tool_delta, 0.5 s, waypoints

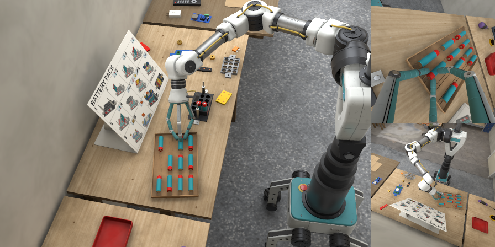R -100 1354 978, 0 77 -64, -87 -32 -38, 22, tips 0 -17 199, 15 9 199, -16 9 200. Base. Camera 2176, -5 79 61, 100 6 0

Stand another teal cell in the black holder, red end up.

R499499502500500499482t500511497i487493496m513492496 B500499500
